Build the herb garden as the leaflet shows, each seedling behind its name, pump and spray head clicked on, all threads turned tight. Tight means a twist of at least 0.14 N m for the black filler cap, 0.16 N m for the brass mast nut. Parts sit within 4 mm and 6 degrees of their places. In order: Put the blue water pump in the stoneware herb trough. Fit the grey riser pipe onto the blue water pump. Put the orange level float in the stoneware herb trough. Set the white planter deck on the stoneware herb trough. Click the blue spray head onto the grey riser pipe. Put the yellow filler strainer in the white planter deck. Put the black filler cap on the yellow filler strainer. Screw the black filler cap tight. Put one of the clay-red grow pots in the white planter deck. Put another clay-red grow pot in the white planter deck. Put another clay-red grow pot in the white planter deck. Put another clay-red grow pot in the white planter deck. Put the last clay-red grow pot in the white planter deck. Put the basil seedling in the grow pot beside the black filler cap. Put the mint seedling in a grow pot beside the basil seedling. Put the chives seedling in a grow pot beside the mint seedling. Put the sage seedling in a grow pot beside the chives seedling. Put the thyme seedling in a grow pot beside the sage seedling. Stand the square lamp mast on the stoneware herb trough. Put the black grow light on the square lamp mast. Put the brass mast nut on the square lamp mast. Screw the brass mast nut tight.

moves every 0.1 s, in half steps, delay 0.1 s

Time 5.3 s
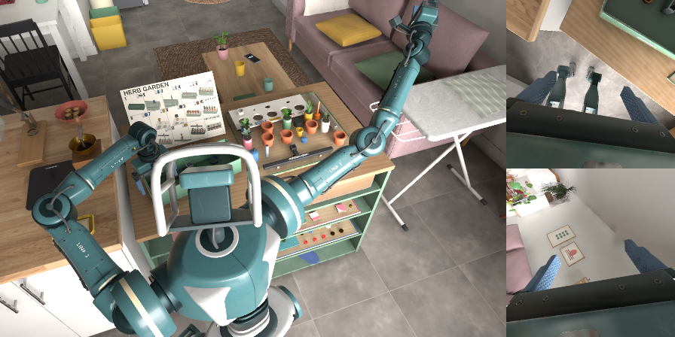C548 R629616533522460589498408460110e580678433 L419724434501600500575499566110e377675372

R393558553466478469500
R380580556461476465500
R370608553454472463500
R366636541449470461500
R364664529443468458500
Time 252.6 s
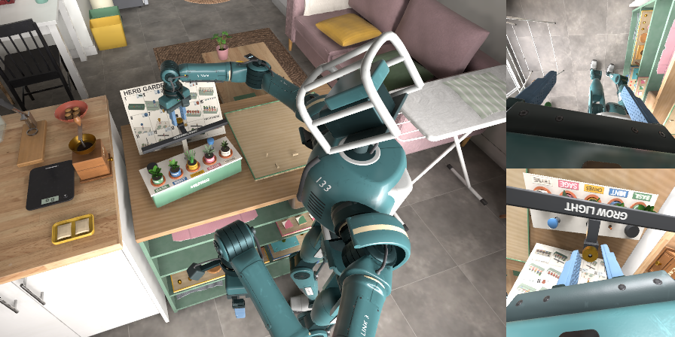C548 R426719507496600503450500413036e502674515 L488698333500600501493499600110e530662273

hold
R500500500500496500500
R500500500500500500464
hold
hold
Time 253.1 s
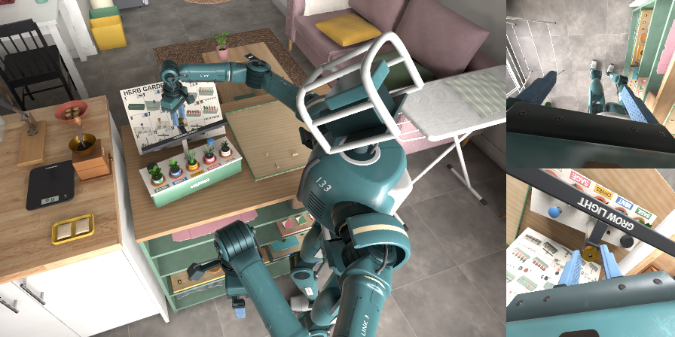C548 R426719507497600502459501409025e502674515 L488698333500600501493499600110e530662273

hold
hold
hold
R500500500499542503500e503494503
R500500500499586503500
R498500501499604503500
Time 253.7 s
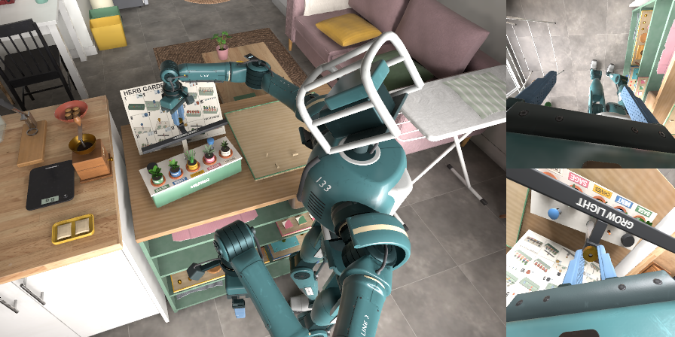C548 R426719507497600502449500414023e502673515 L488698333500600501493499600110e530661273

R497500499496604501500
R499500498497604503500
R499500498497604503500
R500500500497604503500
R498500501497604503500
